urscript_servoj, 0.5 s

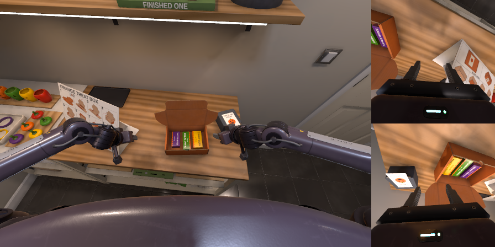R joints 53 68 -86 120 -27 -36 91, 470 -177 176, 55 23 -80, -39 92 0, 65. L joints 24 71 -49 119 -51 -40 124, 442 282 161, 43 0 -90, -18 98 -8, 65. Torso joints 933. Base. Head 0 56. Camera 126 1 772, 56 0 -83, 0 -100 0
servoj([0.9196, 1.1791, -1.5001, 2.0998, -0.4737, -0.6227, 1.5953]) # right
rq_move(105) # right
servoj([0.4112, 1.2369, -0.8544, 2.0780, -0.8873, -0.7040, 2.1657]) # left
rq_move(104) # left
set_torso([0.933])
set_base([0.000, 0.000, 0.0000])
set_head([-0.0014, 0.9763])

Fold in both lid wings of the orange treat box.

servoj([0.9233, 1.1706, -1.4955, 2.0903, -0.4828, -0.6197, 1.5998]) # right
servoj([0.4567, 1.1036, -0.9085, 2.0787, -0.7470, -0.7566, 1.7684]) # left
set_base([0.000, 0.000, -0.0002])
set_head([0.0001, 0.9763])
